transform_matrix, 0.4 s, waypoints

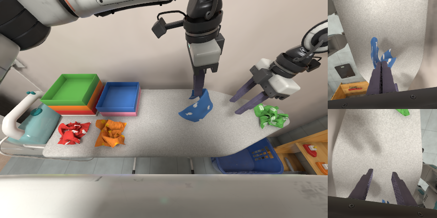R 409 -295 989, 0 21 -98, -100 0 -1, 50. L 399 -112 1082, 0 -21 -98, 100 0 0, 3. Base. Head 0 55. Camera 142 0 1343, 57 0 -82, 0 -100 0
right matrix: 0.004 -1.000 0.005 0.409 -0.978 -0.003 0.208 -0.295 -0.208 -0.006 -0.978 0.989; gripper: 0.050
left matrix: 0.000 1.000 0.001 0.399 0.978 0.000 -0.209 -0.112 -0.209 0.001 -0.978 1.082; gripper: 0.003
base: 0.000 0.000 0.000
head: 0.001 0.959

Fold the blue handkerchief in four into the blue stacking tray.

left matrix: 0.001 1.000 0.004 0.399 0.977 0.000 -0.214 -0.098 -0.214 0.005 -0.977 1.046; gripper: 0.000
head: -0.001 0.958
